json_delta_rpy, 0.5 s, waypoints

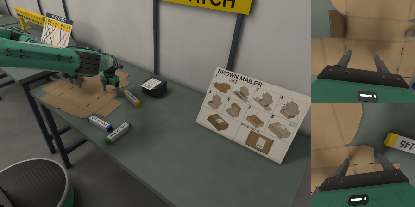R 659 -182 23, -2 8 -100, 24 -97 -8, 90. L 538 5 60, 21 1 -98, 9 -100 1, 72. Base. Camera 33 -1159 758, 58 56 -59, 68 -73 -1

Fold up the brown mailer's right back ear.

{"right": {"position": {"x": -0.5, "y": 1.2, "z": -15.2}, "rotation": {"roll": -0.1, "pitch": -0.2, "yaw": 0.0}}, "left": {"position": {"x": 3.7, "y": -2.8, "z": -50.7}, "rotation": {"roll": -0.3, "pitch": -0.3, "yaw": 0.3}}, "base": {"forward": 0.1, "left": 0.0, "turn_left": 0.0}}
